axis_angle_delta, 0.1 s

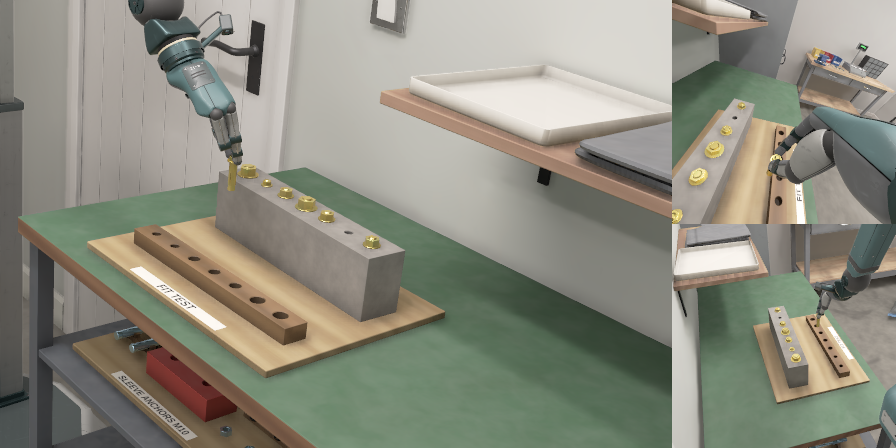R 651 81 195, 14 35 -93, 93 -36 0, 2, tips 15 33 124, 17 56 126, 7 44 64. Base. Camera 1711 -802 657, -64 67 -37, 69 72 11

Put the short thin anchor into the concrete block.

position: 4.7 3.3 0.6; rotation: 0.00 0.00 1.00 2.5; gripper: 0.0; thumb: 0.1 1.2 -0.4; index: 0.1 -1.0 -0.4; middle: 0.0 0.1 -0.1
base: 0.0 0.0 0.0
